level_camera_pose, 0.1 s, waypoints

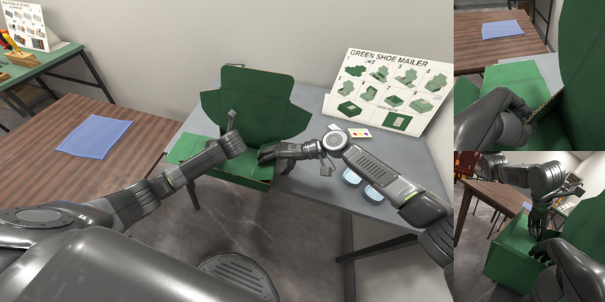R 164 568 362, -29 96 -2, -90 -26 35, 79, tips 15 4 125, 20 97 125, 4 99 125, -13 98 122, -27 90 109. L -25 588 472, 31 83 46, 95 -22 -24, 0, tips 17 -43 123, 19 -56 125, 4 -55 125, -12 -46 119, -28 -53 109. Base. Head 20 51. Camera 625, -1 79 62, 100 1 0
R541642340471596498410474535079t500500500i500500500m500500500r500500500l500500500 L494647368531583546595478476000t500500500i500500500m500500500r500500500l500500500 B500500500 E500500

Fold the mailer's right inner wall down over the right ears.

R540643342471596497410474535075t500503500i501499500m499498500l499500500 L494651368533584543594476475000t504463477i501522490m501512494 E501499
